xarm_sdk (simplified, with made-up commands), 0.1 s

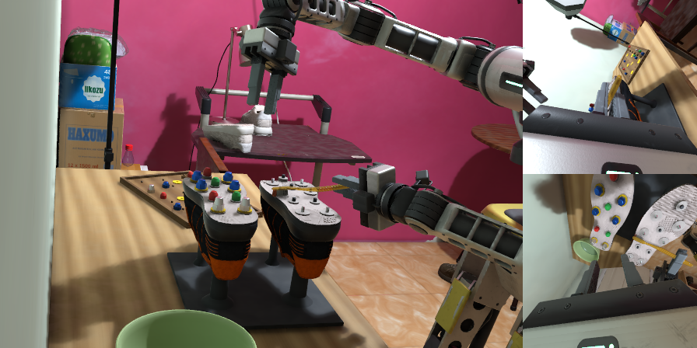R 605 -31 1135, 18 43 -88, -79 -47 -39, 40. L 434 -21 991, 39 -92 -8, -21 0 -98, 8. Base. Camera 920 1096 1350, -27 -92 -28, -96 24 12
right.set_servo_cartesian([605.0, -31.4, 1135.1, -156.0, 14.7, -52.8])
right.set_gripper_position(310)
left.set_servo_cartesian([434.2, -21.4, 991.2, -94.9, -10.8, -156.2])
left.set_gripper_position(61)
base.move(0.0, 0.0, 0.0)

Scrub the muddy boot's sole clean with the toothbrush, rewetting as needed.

right.set_servo_cartesian([604.4, -31.3, 1135.9, -156.0, 14.7, -52.8])
left.set_servo_cartesian([420.0, -21.7, 991.2, -95.0, -11.0, -155.9])
left.set_gripper_position(0)
base.move(-0.2, 0.0, 0.0)
